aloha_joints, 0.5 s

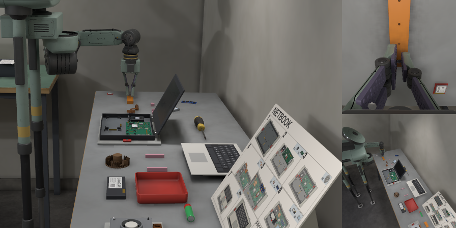R joints -107 92 81 128 -98 -96 68, 499 257 32, 0 0 -100, -100 -1 0, 7. Torso joints 598. Base. Camera 465 -2031 592, 9 96 -28, 100 -9 4
[-1.872, 1.614, 1.409, 2.232, -1.705, -1.671, 1.193, 0.06, 0.598, 0.000, 0.000, 0.000]

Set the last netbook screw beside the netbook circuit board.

[-1.868, 1.635, 1.359, 2.226, -1.752, -1.698, 1.186, 0.03, 0.598, 0.000, 0.000, 0.000]
